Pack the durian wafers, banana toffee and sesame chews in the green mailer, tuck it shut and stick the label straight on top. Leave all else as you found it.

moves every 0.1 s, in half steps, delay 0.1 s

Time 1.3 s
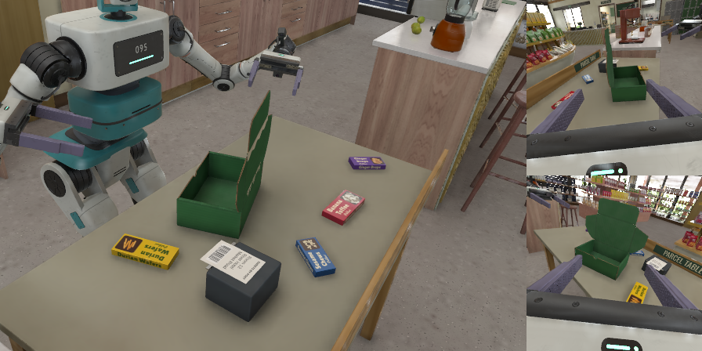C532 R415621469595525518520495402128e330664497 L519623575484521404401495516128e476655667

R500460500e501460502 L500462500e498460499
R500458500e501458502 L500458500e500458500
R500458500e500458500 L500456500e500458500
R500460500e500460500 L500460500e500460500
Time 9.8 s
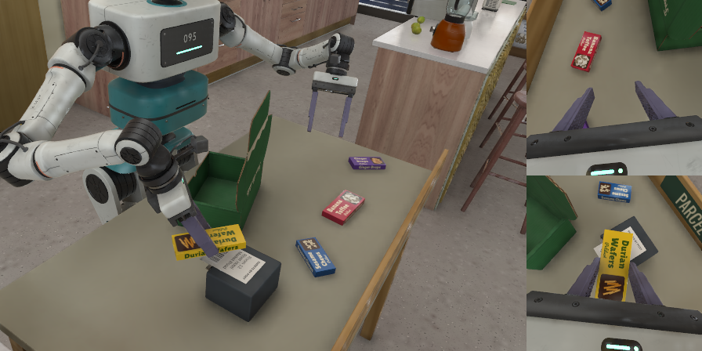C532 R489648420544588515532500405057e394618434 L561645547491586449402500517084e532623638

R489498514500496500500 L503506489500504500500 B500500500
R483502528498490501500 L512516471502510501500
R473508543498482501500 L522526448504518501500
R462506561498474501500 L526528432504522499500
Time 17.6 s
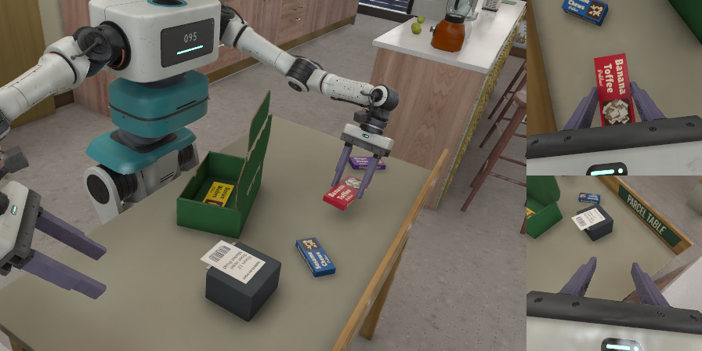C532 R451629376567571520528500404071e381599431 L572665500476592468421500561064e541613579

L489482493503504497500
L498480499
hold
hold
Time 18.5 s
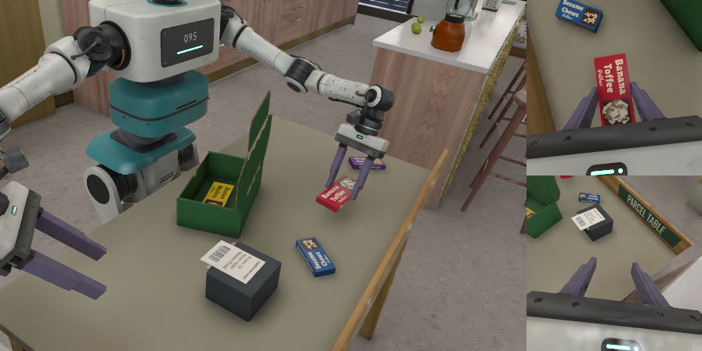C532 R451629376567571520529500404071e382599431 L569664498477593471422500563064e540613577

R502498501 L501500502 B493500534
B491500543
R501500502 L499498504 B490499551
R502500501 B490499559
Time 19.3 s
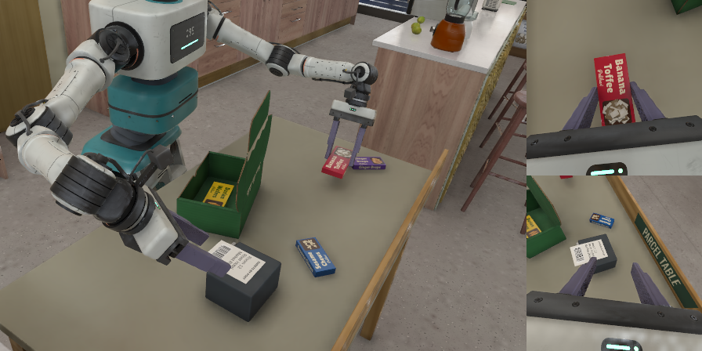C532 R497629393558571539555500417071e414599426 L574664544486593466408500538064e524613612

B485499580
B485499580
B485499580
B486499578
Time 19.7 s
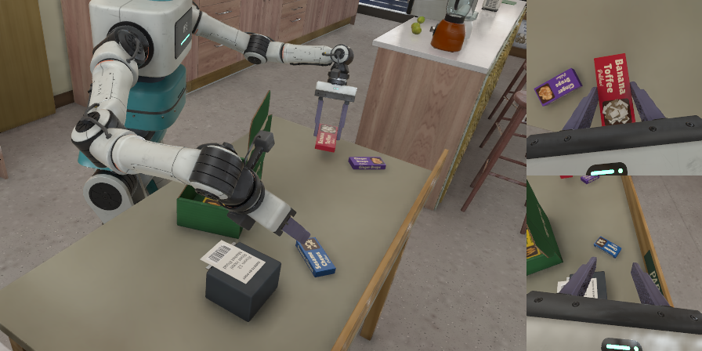C532 R529629417547571552574501432071e441599429 L568664582495593463401500515064e503613636

B486499574
B487499570
B488499564
L500500500502500501500 B490500558
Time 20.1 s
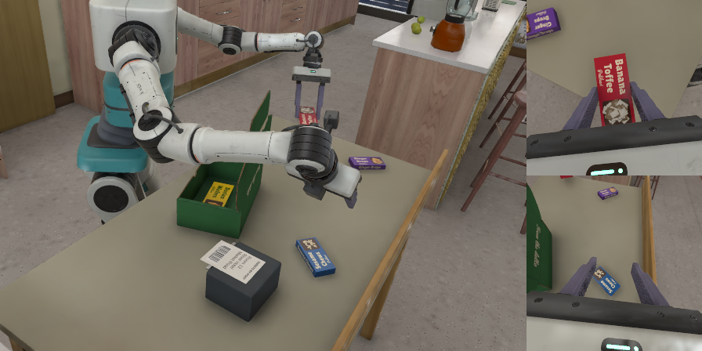C532 R554629446534571561587500451071e465599437 L554664616503593463400500492064e478613653

B491500550
R499500498 L501500498 B492500542
B494499533
B496500523
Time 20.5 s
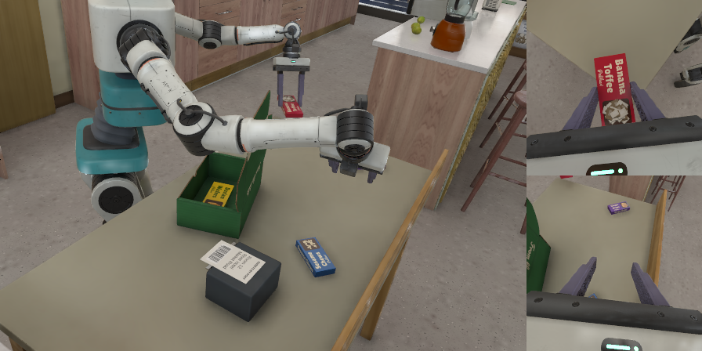C532 R566629469524571566594500465071e480599447 L540664637508593465403500477064e460613661

R501500498 B498500513
R499500496 L501500498
hold
hold
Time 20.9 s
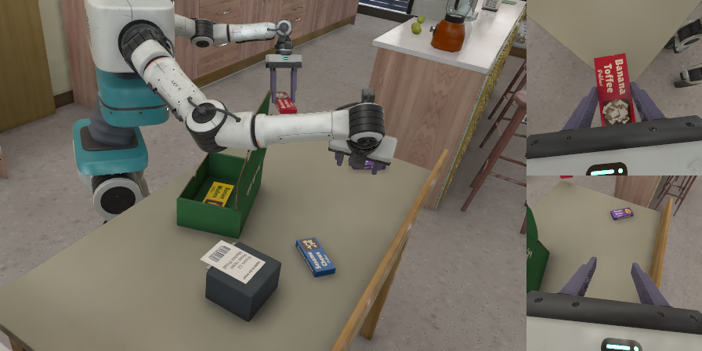C532 R569629476521571567595500469071e484599450 L535664642510593465404500472064e454613663

hold
hold
R496508493498496499500 L485490492496500501500
R490518486494490500500 L470480484492498502500
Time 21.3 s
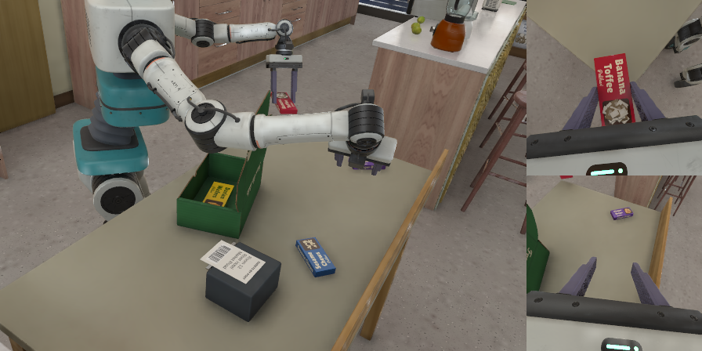C532 R569629476522571567595500469071e484599449 L536664642510593465404500472064e455612663

R483530478489486499500 L452468472488496501500
R480540468485480498500 L437460462484494501500
R473550458480476497500 L424452454485490500500
R470552455479474498500 L419448451489486497500
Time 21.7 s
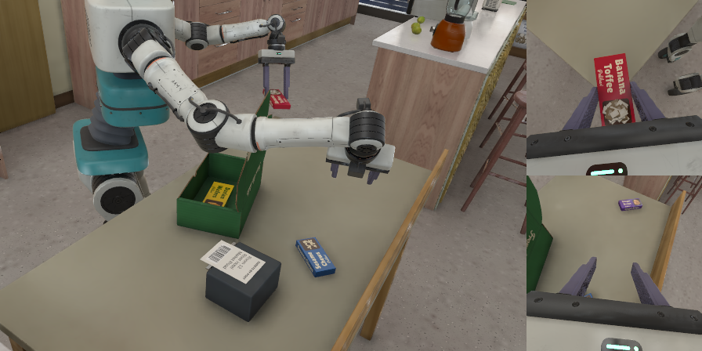C532 R566635471515576563598497479071e485599450 L526658636510590458405497470064e447618669

R469552451479472498500 L424452456492484494500e436528538
R468550449479470498500 L434460461494484493500e446514535
R468548447478470496500 L454470470494488495500
R469544444478472496500 L470480482497492497500
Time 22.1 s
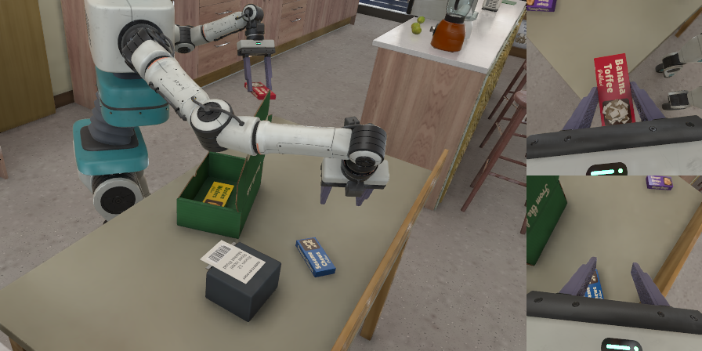C532 R560645462506584554600494498071e487599451 L512649628518587455408499460064e434625677

R469542444478472496500 L485488492
R470542448480472495500 L495496497
R477542457482476497500
R483540470484480496500
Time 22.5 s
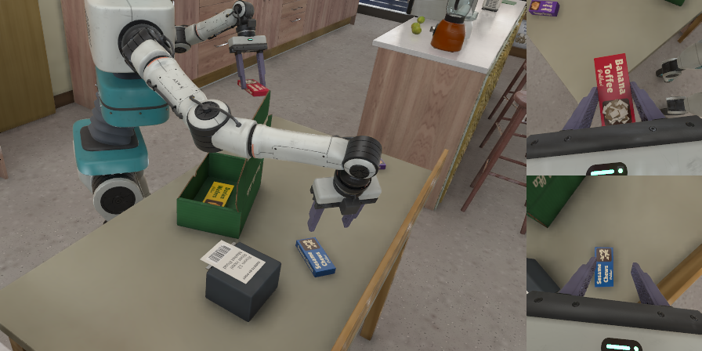C532 R552656449498592539597492524071e484598449 L506645624523586455410500455064e430625679

R489536484489486497500
R494528493
R498516499498498501500
hold
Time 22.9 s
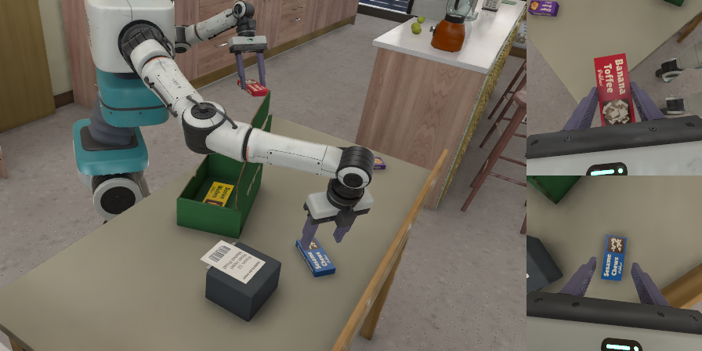C532 R550663444496595532594493534071e482599448 L506645624522586455410500456064e431625679

hold
R500516506500500500497
R500532513
R498546515
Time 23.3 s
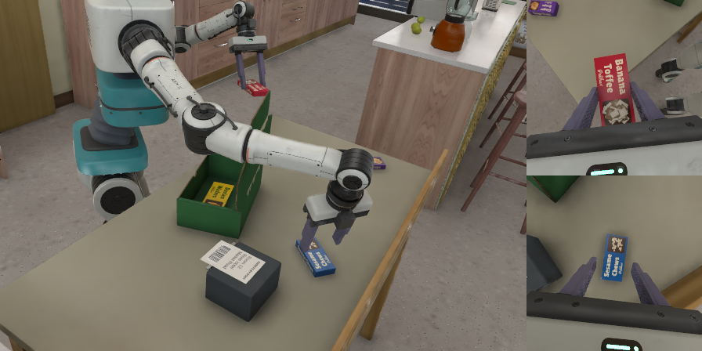C532 R550665445495595531593493535071e482599448 L506645624522586455410500456064e431625679

R498548515
R498542513500500500497
R498530509
R500516506500500500497
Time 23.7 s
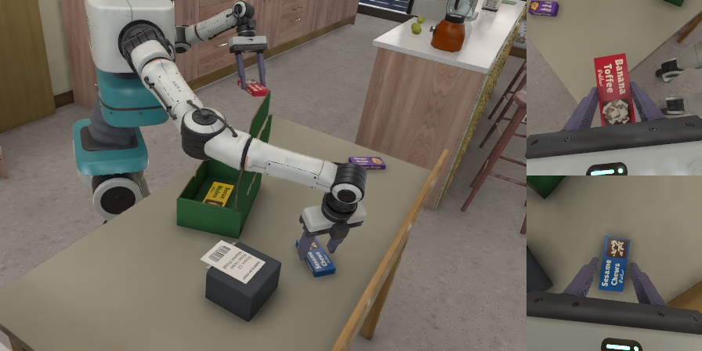C532 R549675448495595531593493535065e481602448 L506645624522586455410500456064e431625679

R501506502
R500502500500500500497
R500500500
R500500500500500500497
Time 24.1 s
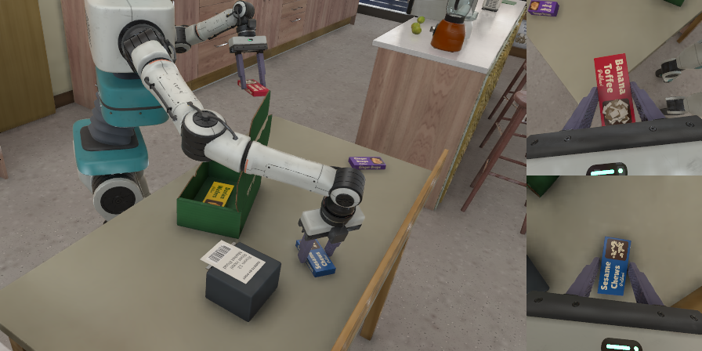C532 R549677449495595531593493535059e481603448 L506645624522586455410500456064e431625679

hold
R500498500500500500497
hold
R500500500500500500497
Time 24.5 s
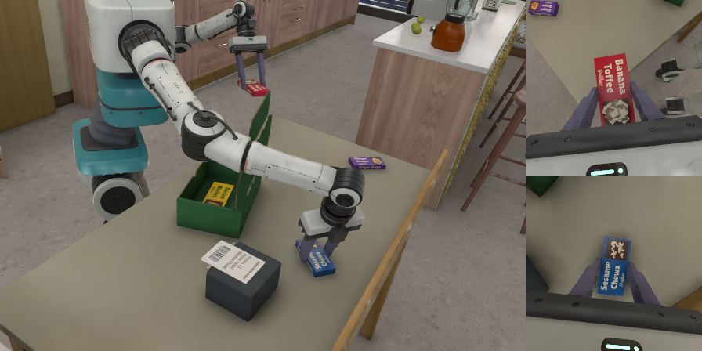C532 R549677449495595531593494535053e481603448 L506645624522586455410500456064e431625679

hold
R500500500500500500497
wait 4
R499484498
R500466500
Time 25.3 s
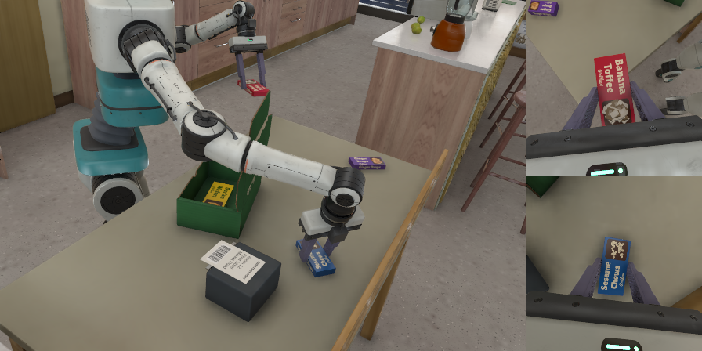C532 R549677449495595531593494535051e481603448 L506645624522586455410500456064e431625679

R498442509502496499500
R495426520503494503500
R492414538504492505500
R489412553504492507500
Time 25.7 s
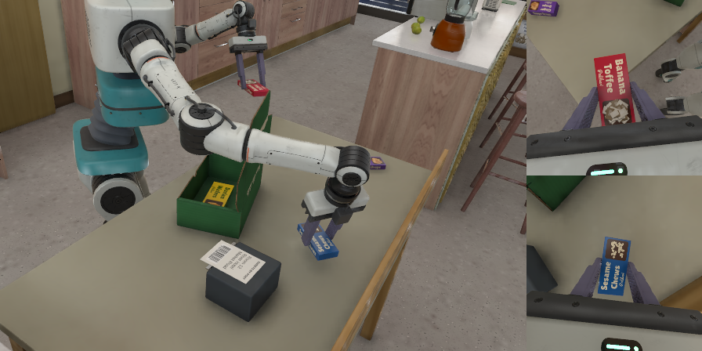C532 R549663451493594532592494538051e480599447 L506645624522586455410500456064e431625679

R484418567504490507500
R483426576504490507500
R485432584504490507500
R484436588506490507500
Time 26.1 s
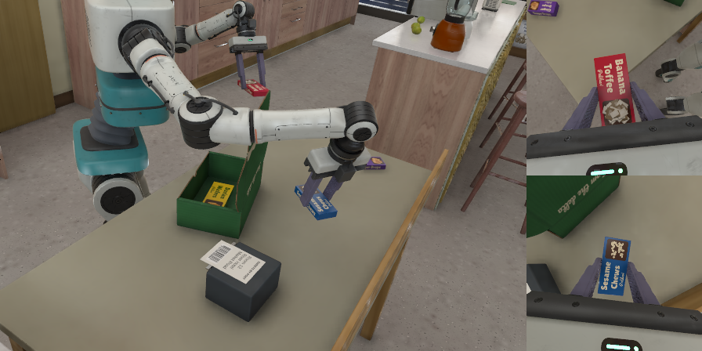C532 R545646466486593533590498544051e480595446 L506645624522586455410500456064e431625679

R484438588506490507500e519496513
R484440588506490505500e520488513
R484438588506490505500e523486516
R484438588506490505500e528480519
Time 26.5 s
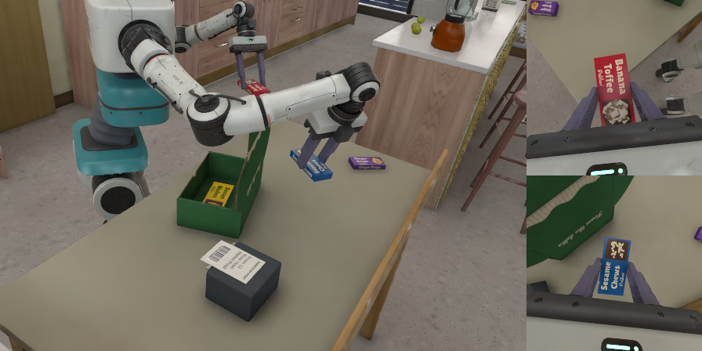C532 R542633486480592535586500551051e485594449 L506645624522586455410500456064e431625679

R486436586506492505500e531470520
R486434586506492505500e529464521
R486430586506490505500e531458526 Le500498500
R487430583505490503500e532456530 Le500500500
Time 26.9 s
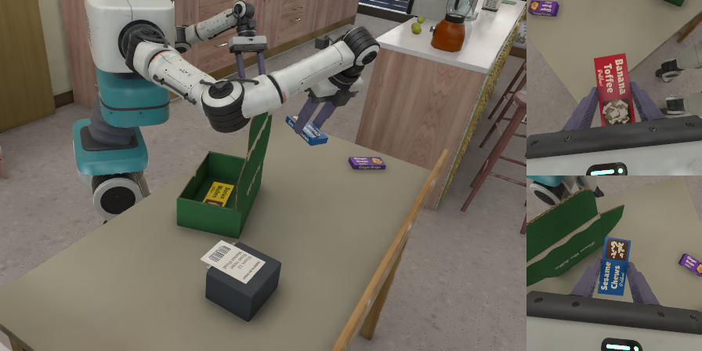C532 R539618505474590536583501556051e491589454 L506645624522586455410500456064e431625679

R488428581505492503500e531456535
R488428579507492502500e532456538
R489436570504492501500e528460538
R491446561504494501500e520464532
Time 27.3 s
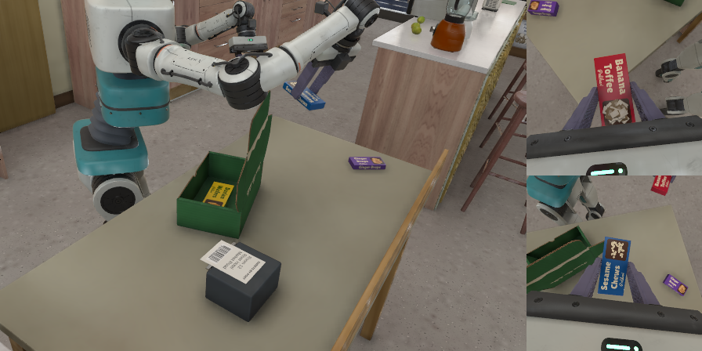C532 R536603522470588537578501562051e498579461 L506645624522586455410500456064e431625679

R493460546504496501500e513472523
R496474528502496501500
R498488513
R499496504
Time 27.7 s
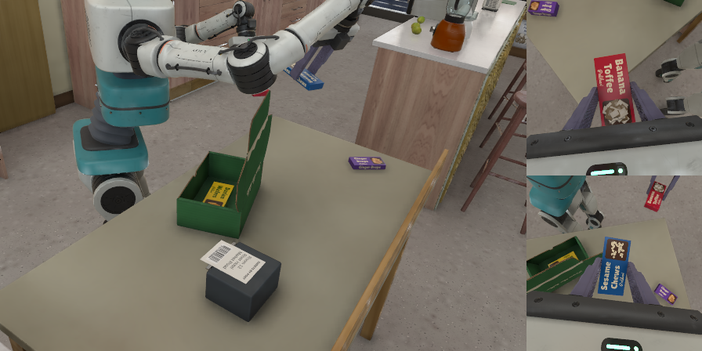C532 R535596530468587537576500565051e502573467 L506645624522586455410500456064e431625679

hold
hold
B499500501
B494500509
B485500524
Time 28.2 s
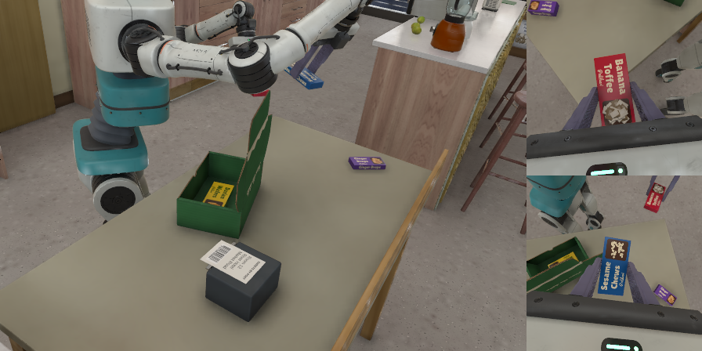C532 R535595531468587537576500565051e502573468 L505645624522586455411500455064e430625679

R498498501 B475499541
R497496503 B466498555
L496498501500498500500 B460498564
R498500501 L498498501 B459498567
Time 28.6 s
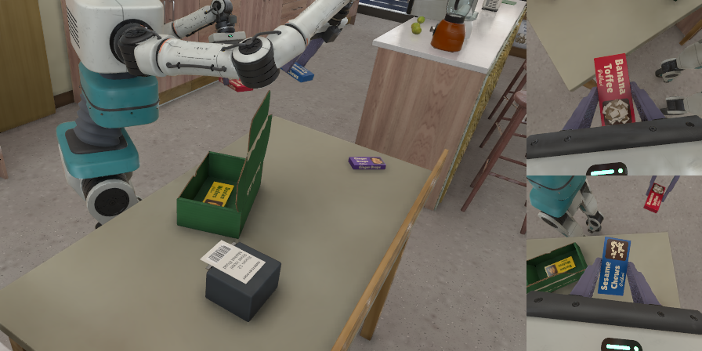C532 R527595544463587532566500575051e504573475 L486645632528586458417500444064e408625676

B461498564
B465498556
B472498545
B482499529
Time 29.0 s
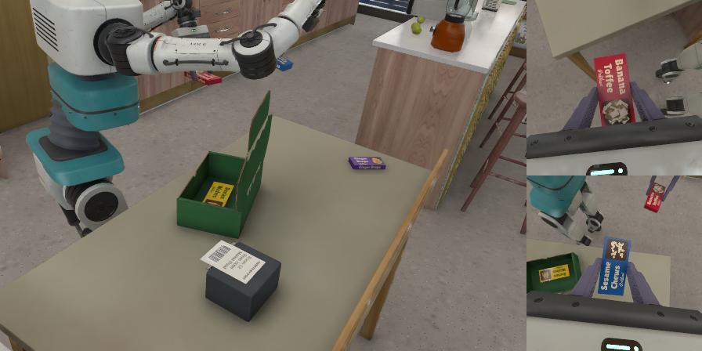C532 R513595559458587525552500586051e503573488 L456645638536586464430500429064e371625667

R504500499 B492500512
R504502499 L504502499 B491500501
L504502499 B478500498
B461500498
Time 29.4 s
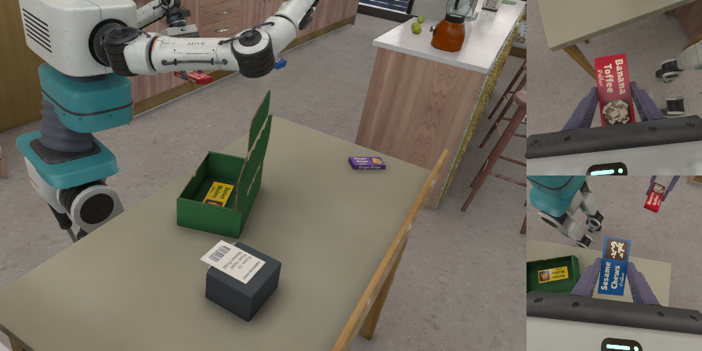C532 R510596560457587523549501587051e502573490 L450646637536586465432499427064e360625662

B452500498
R497496497 B452500498
B460500498
B474500499
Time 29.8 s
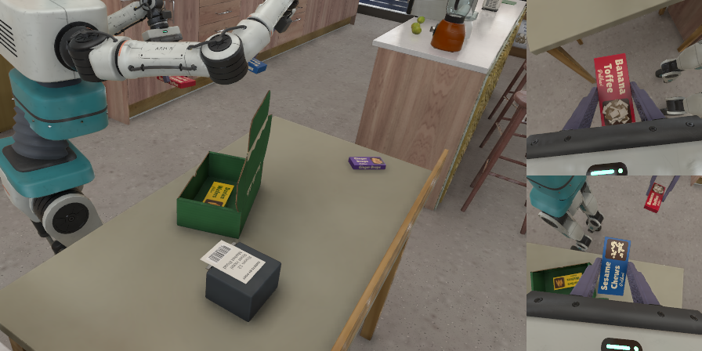C532 R495595545458587524549500587051e488573477 L436645623537586465432500427064e348625650

B490500499
B500500494
L503502503 B503500485
B502500476
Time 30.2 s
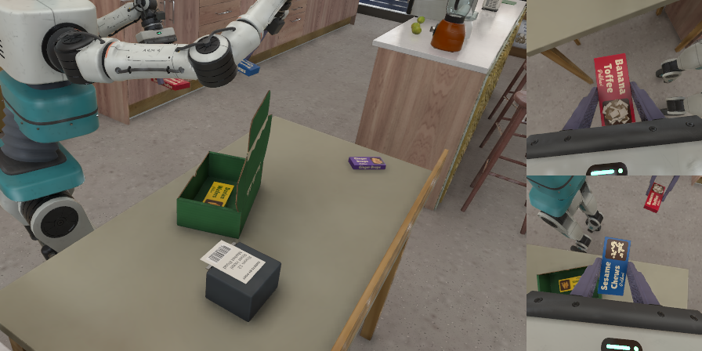C532 R492595541458587524550500586051e482573471 L434645619536586465431500428064e344625645

L499496496500502500500 B501500467
R499500498 L501498498 B501500458
R499500498 B501500450
B501500443
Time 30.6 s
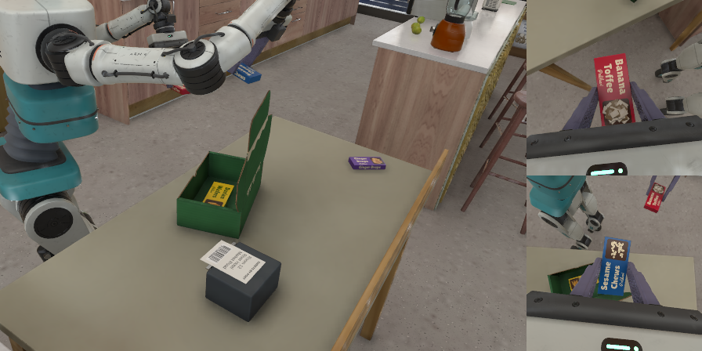C532 R493595526461587529560500580051e477573460 L444645611531586461423499437064e356625647

B502500437
R499500498 B502500431
R502500499500502500500 L502500499 B502500426
B502500423
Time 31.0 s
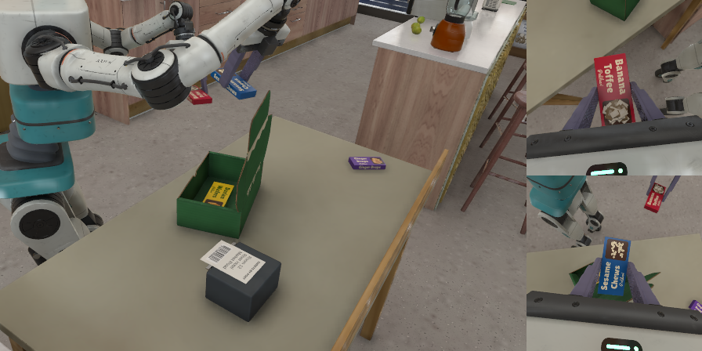C532 R491595500467587536574500567051e463573439 L459645593523586455412499453064e379625646

B503500421
B503500419
B503499419
R498500499 B502499420
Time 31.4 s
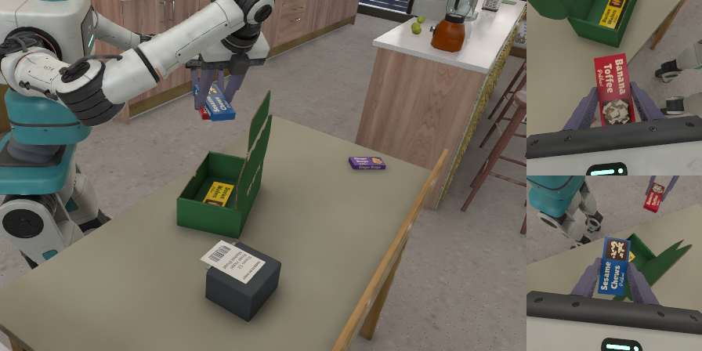C532 R481595470477587543589500546051e439573417 L473645567511586451403499476064e408625638

L498498499499500498500 B502500422
B502500424
L501500502 B503500428
B502500433
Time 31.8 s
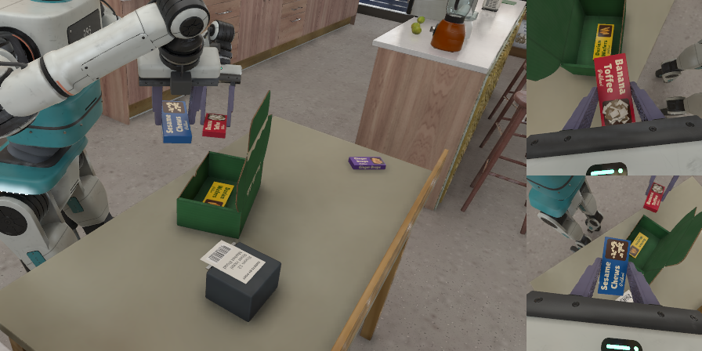C532 R465595443488587547597500524051e411573402 L480645540500586449400500499064e433625624

B502500440
L499498502 B502500446
B502500454
R502500501 B501500462
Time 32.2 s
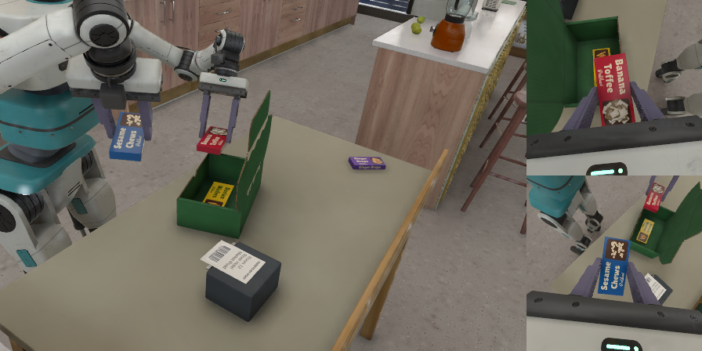C532 R449595426497587549600500507051e388573395 L481645519491586450401500517064e451625609

R502500501500498500500 B500500470
B500500479
L501500502 B501500489
R502500501 L501500504
